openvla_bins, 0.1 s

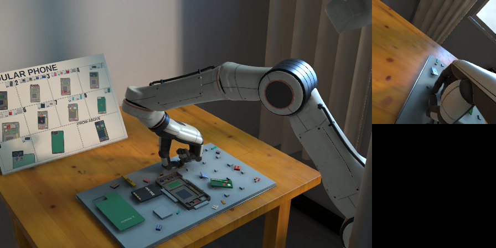R -20 132 1398, 0 89 45, 83 -25 49, 0, tips 25 52 155, 26 81 157, 9 62 105, -14 57 94, -30 55 84. Camera 1511, 0 -89 -45

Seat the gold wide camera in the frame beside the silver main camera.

128 128 128 128 128 128 0 128 128 128 128 128 127 128 128 128 128 128 128 128 128 128
